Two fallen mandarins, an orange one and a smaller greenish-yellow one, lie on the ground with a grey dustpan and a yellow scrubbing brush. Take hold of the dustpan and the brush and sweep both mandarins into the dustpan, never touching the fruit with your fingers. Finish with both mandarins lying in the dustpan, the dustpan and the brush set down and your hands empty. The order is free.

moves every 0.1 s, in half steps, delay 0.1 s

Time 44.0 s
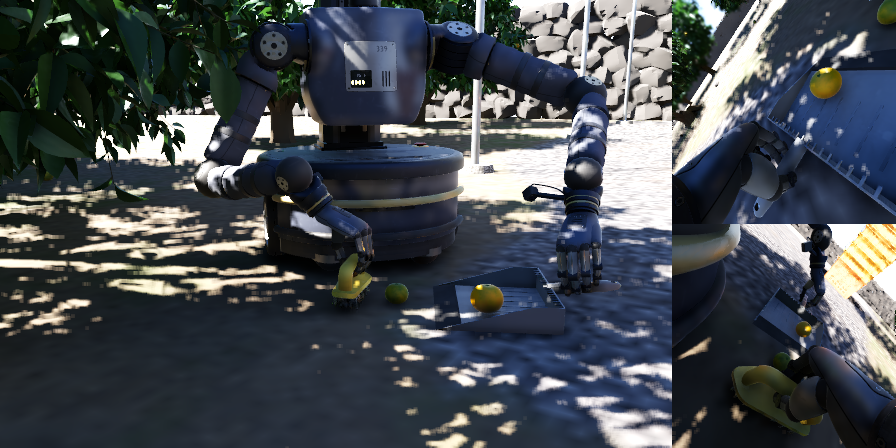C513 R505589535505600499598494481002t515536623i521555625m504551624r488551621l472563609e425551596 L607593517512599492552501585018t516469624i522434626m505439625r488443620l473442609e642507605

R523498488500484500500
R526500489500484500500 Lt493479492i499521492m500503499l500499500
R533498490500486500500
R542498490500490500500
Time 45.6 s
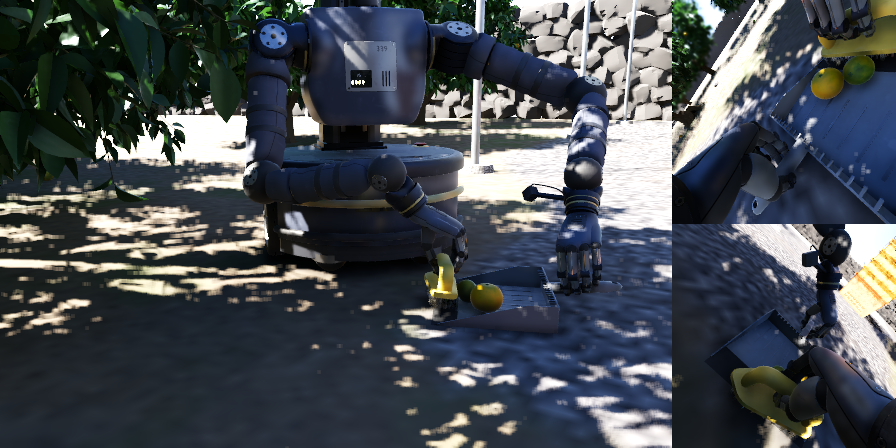C513 R550588529505600500600495496002t515536623i521555626m504551624r488551621l472561609e457550570 L607593517512599492552501585018t514470624i522435626m505439625r488443620l473442609e642507605

R554496495e536482473
R538498496e529488485 Lt497478492
R521500498
hold
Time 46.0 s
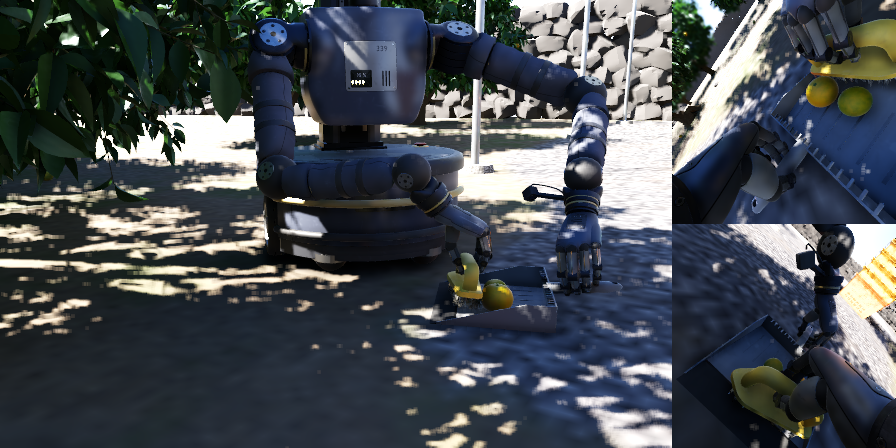C513 R561587527505600500600495496002t515536623i521555626m504551624r488550621l472561609e465547565 L607593517512599492553501585018t514470624i522435626m505439625r488443620l472441609e642507605

Rt502512497r500498499l500499500 Lt498478492
hold
R496498502
R486494503 Lt499478492i498520492
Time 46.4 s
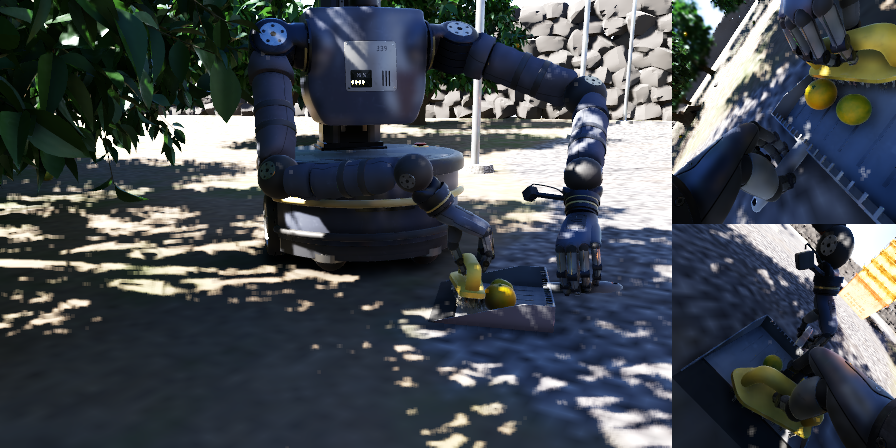C513 R561587527505600500600495496002t516536624i521555626m504551624r487550621l472561609e466546565 L607593517512599492553501585018t514470624i522436626m505439625r488443620l472441609e642507605

R470490507
R446488512
R426488518 Lt501478493
R412496520
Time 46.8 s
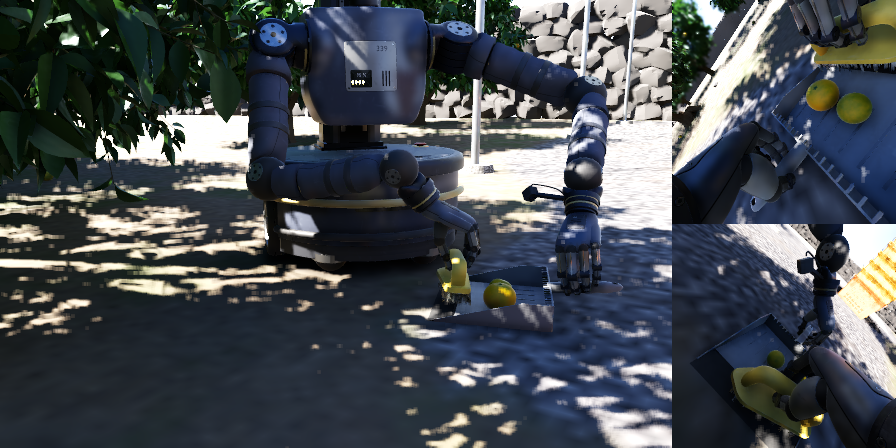C513 R552585529505600499600495496002t516536624i521556626m504551624r487550621l472561609e459548566 L607593517512599492553500585018t513470624i521436625m505439625r488443620l472441609e642507605

R407502520
R410508521 L499502498
R420512519 Lt503477493
R447522511t501512496r500499500
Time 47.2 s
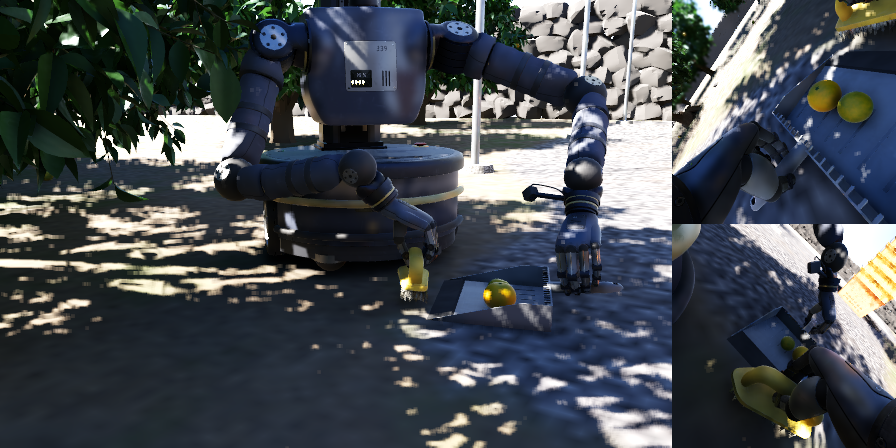C513 R533586534506600499600494496002t516536624i521556626m504551624r487550621l472561609e441548572 L607593517512599492553500585018t513471624i521437625m505439625r488443620l472441609e642507605

R478528505
R495520503
hold
hold
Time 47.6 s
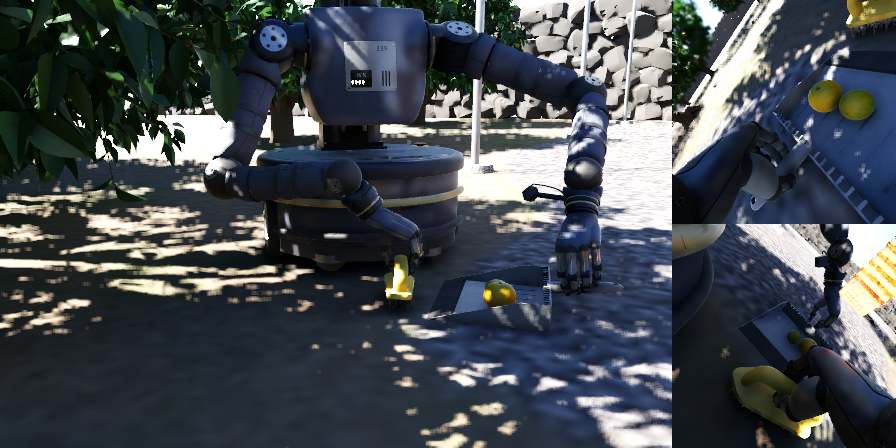C513 R528590535506600500600494496002t516536624i521555626m504551624r487550621l472561609e435548575 L607593517512599492553500585018t513471624i521437625m505439625r488443620l472441609e642507605

Lt504477492r500501500
R500502500t500509498i499491497 Lt503482495i500514495m500502499
Rt500503499i500497499r500499500 Lt501494499i500505499m500501500
Rt500499500i500501500m500501500r500501500l500501500 Lt500501500i500499500m500499500r500499500l500499500
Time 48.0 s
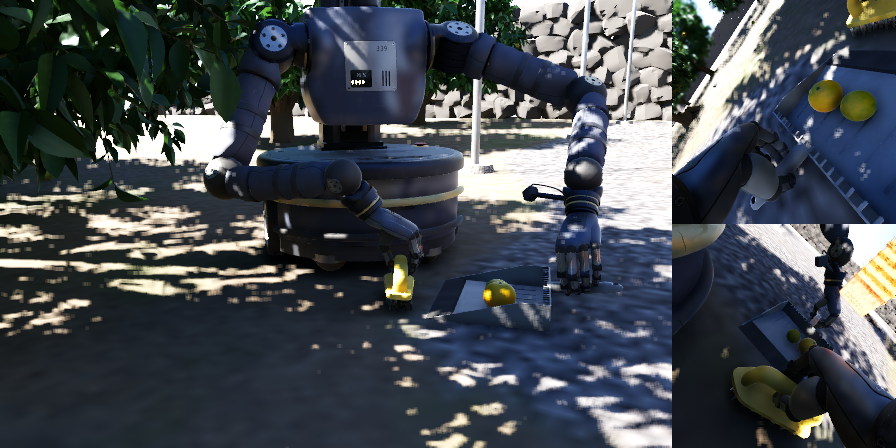C513 R528590535505600500600495496003t515535624i521555626m504551624r487550621l472561609e435548575 L607593517512599492553500585018t513471624i521437625m505439625r488443621l472441609e642507605

Rt501499500i500502500m500503500r500502500l500503500 Lt500502500i499498500m500498500r500497500l500497500
Rt501498500i500503500m500504500r500504500l500504500 Lt500503500i500497500m500496500r500496500l500496500
Rt500497500i500504500m500505500r500505500l500505500 Lt500504500i500496500m500495500r500495500l500495500
Rt500487500i500514499m500515501r500519500l500510500 Lt501509500i500490500m500489500r500486501l498485500
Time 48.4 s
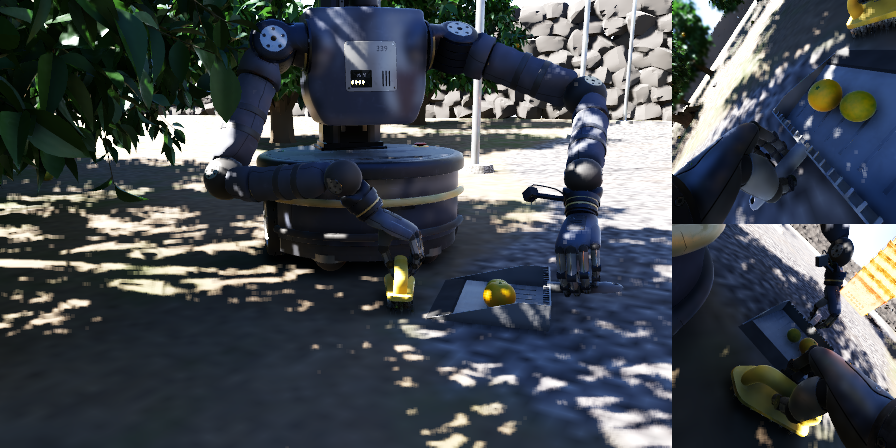C513 R528590535505600500600495496009t516532624i522558626m504554624r487553621l472565609e435548575 L606594517512599492553500585024t513474625i521434625m505436625r488439621l472438609e642507605

Rt499478499i500519499m500517501r500522500l500513500 Lt501507500i500493500r500488501l499486500
Rt499477499m500517501l500511500 Lt501504500r500491500l501490500
Rt499492500i500507500m500511501r500509500 Lt501501500
Rt500503501 Lr500498500l501499500
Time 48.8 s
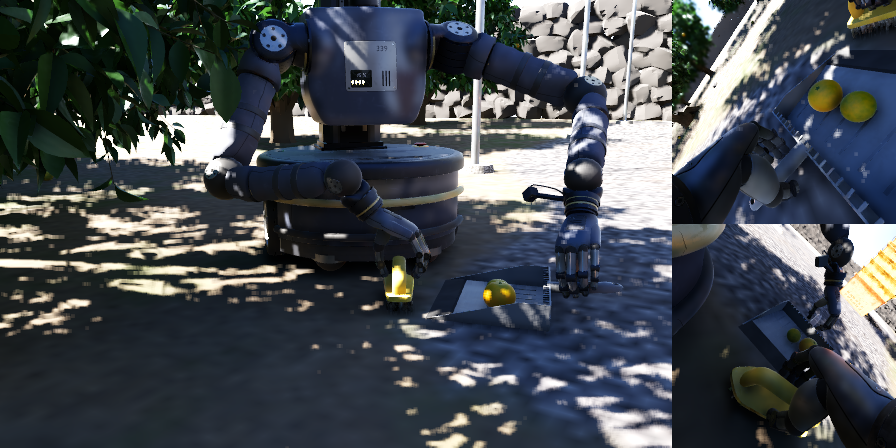C513 R528590535505600500600495496050t515510624i522577625m504573625r487575621l472578609e435548575 L606594517512599492553500585040t514481625i521426625m505426625r488426621l472423609e642507605

Rl501501500
hold
Rt500502500
R500498500t500499500i499502500m500503500r500503500l500502500 L500498500t500503500i500496500m499496500r500496500l500496500
R500488500 L500488500t500504500i500495500m499495500r500495500l500495500
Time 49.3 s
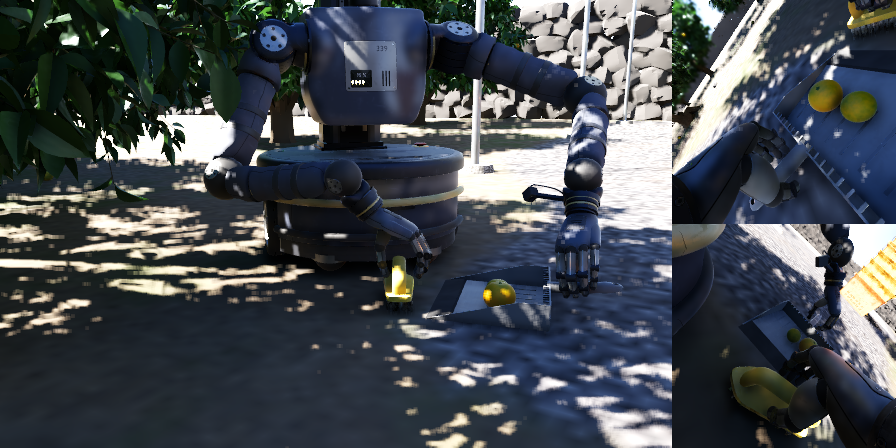C513 R528590535505600500600495496046t515516625i522577625m504577625r487577622l473580609e435548575 L606594517512599492553500585040t515481625i521426625m505426625r488425621l473423609e641507604

R500474500 L500474500
R500454500 L500454500m500498500
R498436501t500496500i500504500m500503500r501503500l500504500 L502436499t501503500i500497500m500497500r500497500l500498500
R494422501t500490500i500510500m500510500r501510500l500508500 L508422498t501511500i500490500m500490500r500490500l500491499
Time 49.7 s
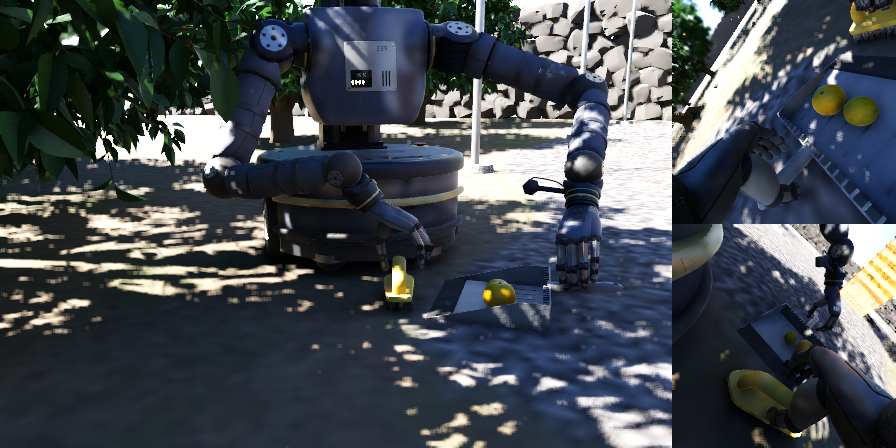C513 R528585535505600500600495496049t515515625i521579625m504580625r487580621l473582609e434547574 L606588517512599492553500585049t514485625i521421625m504421625r488420621l473418609e643505606

R488416504t500490500r500509500e494488480 L512416496i500490500m500490500e517456511
R483422506 L518422495
R481434507l500502499 L520432494
R484450504 L515450495r500499500l500499500
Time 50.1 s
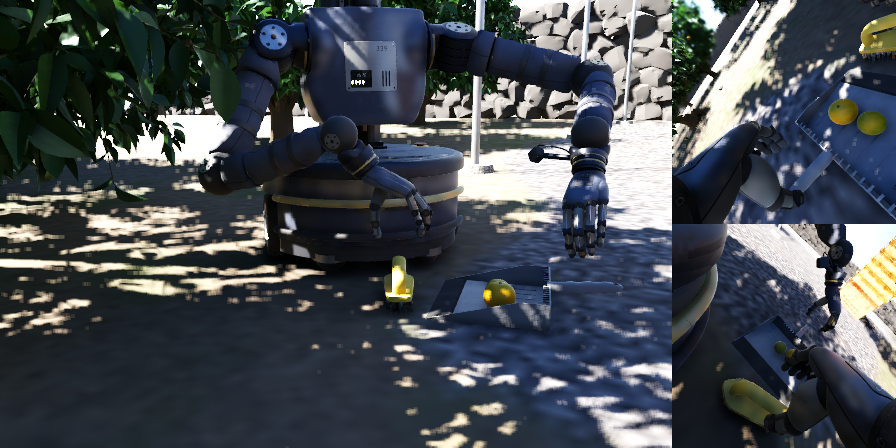C513 R526568536506600499600494496069t515505625i521588625m504589625r487589622l472590609e433545570 L609571516512599492553500585069t515495625i521411625m504411625r488411622l473409608e646497609

R490466503 L512466496
R494484501 L504484498
hold
R500500500 L500500500
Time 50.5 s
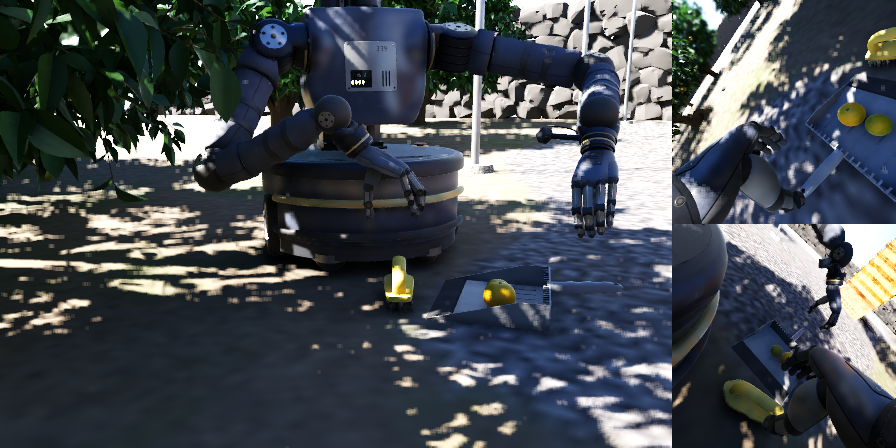C513 R524560537505600500600495496070t515504625i521589625m504590625r487590621l473588610e431543568 L611563516512599492553500585070t515496625i521411625m504411625r488410622l473408608e648494610

hold
hold
hold
hold
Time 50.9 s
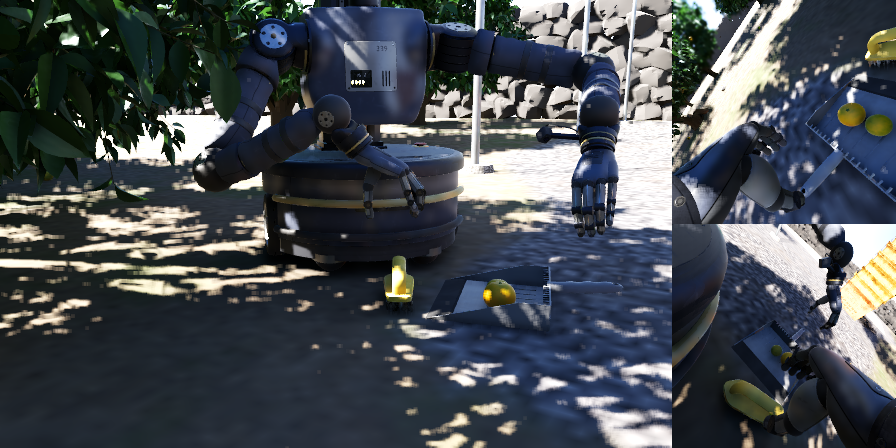C513 R523560537505600500600495496070t515504625i521589625m504590625r487590621l473588610e431543568 L611563516512599492553500585070t515496625i521411625m504411625r488410622l473408608e648494610

hold
hold
hold
hold
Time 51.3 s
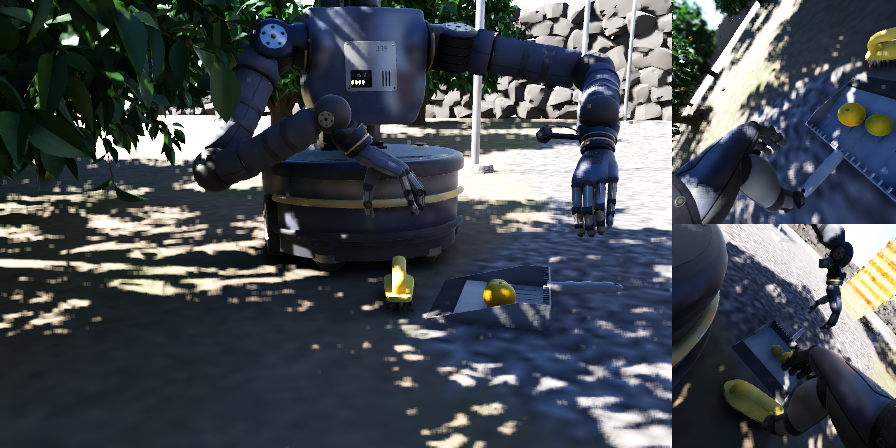C513 R524560537505600500600495496070t515504625i521589625m504590625r487590621l473588610e431543568 L611563516512599492553500585070t515496625i521411625m504411625r488410622l473408608e648494610

done
